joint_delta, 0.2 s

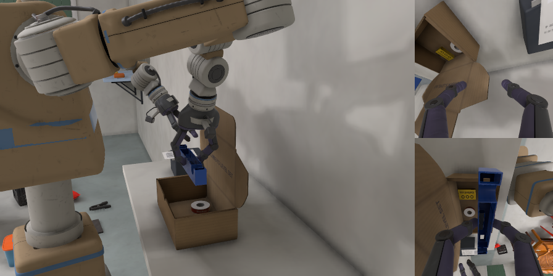R joints 107 29 -106 122 -57 8 17, 315 -106 205, -2 31 -95, -98 19 9, 20, tips 0 -17 146, 0 20 146. L joints 91 50 -107 119 -33 -15 19, 433 147 184, 40 -54 -74, 67 72 -16, 65, tips 0 41 146, 0 -40 146. Torso joints 577. Base. Camera -46 -853 509, 45 84 -29, 88 -48 -1

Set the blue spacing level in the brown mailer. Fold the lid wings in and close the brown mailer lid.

R426426479425526439479485t500516493i500475489 L497502500500504500496501i500499500 B500500500
